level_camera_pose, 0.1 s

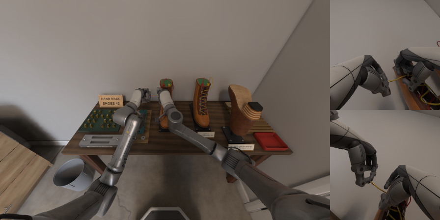R -41 411 597, -30 45 84, -15 -89 43, 5, tips 17 35 122, 18 67 123, 7 47 80, -11 43 71. L -98 407 583, 47 52 71, 0 81 -59, 0, tips 18 -43 122, 20 -57 124, 7 -48 69, -11 -47 61. Base. Head 0 42. Camera 610, 0 67 74, 100 0 0
R490603399470545584485411543005t500500500i500500500m500500500r500500500 L476602396547552571500581441000t500500500i500500500m500500500r500500500 B500500500 E500500

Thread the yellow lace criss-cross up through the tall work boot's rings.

R489603400471546584484411543005 Lt500495498i501504498
